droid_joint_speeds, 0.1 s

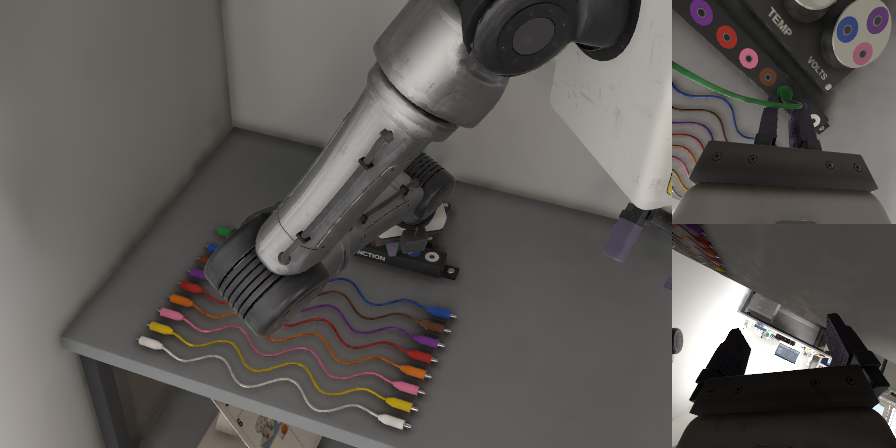R joints -31 5 -15 124 41 -103 32, 126 -67 983, -36 61 -71, -31 -79 -52, 94. L joints 7 36 -55 105 8 -65 55, 357 184 896, 37 -3 -93, -8 -100 0, 17. Torso joints 681. Base. Camera -582 568 1827, 71 -22 -66, -29 -96 0

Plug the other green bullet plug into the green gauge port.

[0.00, 0.00, 0.00, 0.00, 0.00, 0.00, 0.00, 0.00, 0.11, 0.32, -0.04, 0.36, 0.52, -0.16, -0.40, 0.67, 0.000, 0.000, 0.000, 0.00]
